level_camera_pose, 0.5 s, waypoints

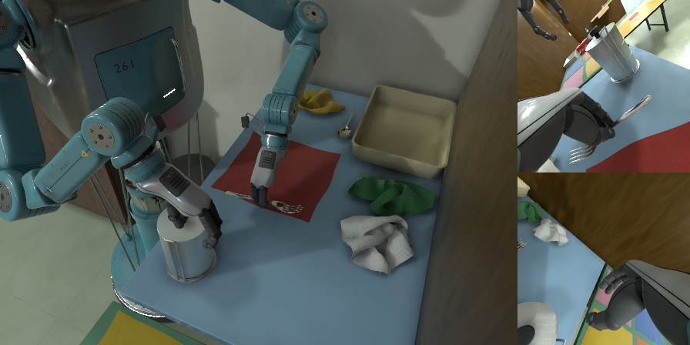R -112 550 424, 0 100 0, 87 0 -49, 49, tips 15 15 124, 21 79 125, 4 79 125. L 7 722 649, 1 100 0, 25 0 97, 2, tips 15 -37 124, 22 -53 126, 5 -54 126. Base. Camera 1582, 0 70 72, 100 0 0
R472637356500600500587500451049t500500500i500500500m500500500 L502680412501600500525500597002t500500500i500500500m500500500 B500500500

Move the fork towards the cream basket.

Rt501500500 L507680420501600500495500600000t502481493i498513495m500507497
